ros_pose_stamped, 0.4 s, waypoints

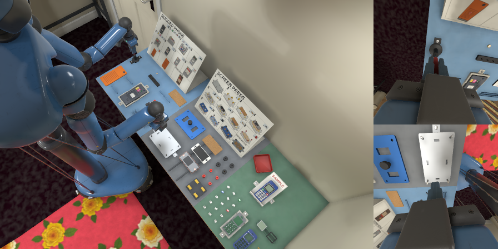R 368 -270 138, 0 0 -100, -99 -15 1, 0. L 553 296 95, 0 0 -100, 0 -100 0, 13. Base. Camera 151 -775 1407, 25 31 -92, 79 -62 0
right_pose: {position: {x: 0.3676, y: -0.2700, z: 0.1375}, orientation: {x: 0.760, y: -0.650, z: 0.000, w: 0.003}}
right_gripper: {position: 0.0000}
left_pose: {position: {x: 0.5529, y: 0.2961, z: 0.0945}, orientation: {x: 1.000, y: 0.002, z: 0.002, w: 0.001}}
left_gripper: {position: 0.0132}
base: {forward: 0.0000, left: 0.0000, turn_left: 0.000}

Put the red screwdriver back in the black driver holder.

right_gripper: {position: 0.0004}
left_pose: {position: {x: 0.5531, y: 0.2961, z: 0.0889}, orientation: {x: 1.000, y: 0.001, z: 0.006, w: 0.001}}
left_gripper: {position: 0.0342}
base: {forward: 0.0000, left: -0.0001, turn_left: 0.000}
